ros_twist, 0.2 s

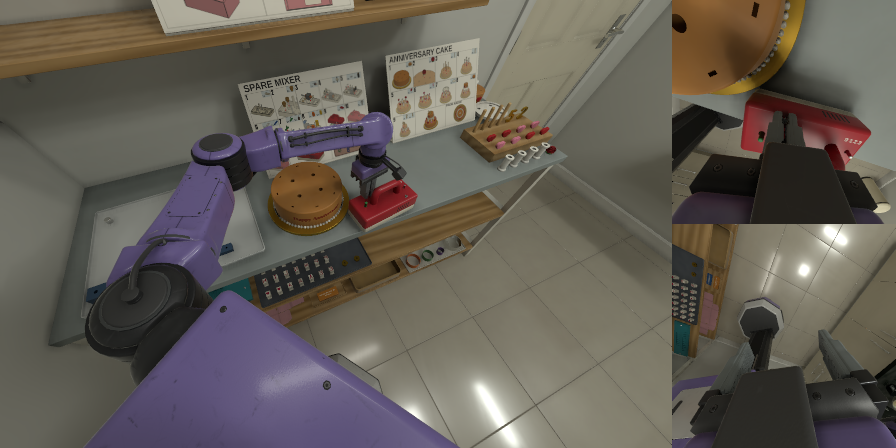R 341 -319 375, 0 0 -100, 0 -100 0, 94. L 585 214 81, 0 0 -100, 92 -40 0, 8. Base. Head 31 55. Camera 112 37 625, 49 29 -82, 52 -86 0

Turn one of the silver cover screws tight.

right_twist: {linear: {x: 0.000, y: 0.000, z: 0.000}, angular: {x: 0.00, y: 0.00, z: 0.00}}
right_gripper: {position: 0.094}
left_twist: {linear: {x: 0.000, y: 0.000, z: 0.000}, angular: {x: 0.01, y: 0.01, z: -0.17}}
left_gripper: {position: 0.000}
cmd_vel: {linear: {x: 0.000, y: 0.000}, angular: {z: 0.00}}
head: {pan: 0.00, tilt: 0.00}
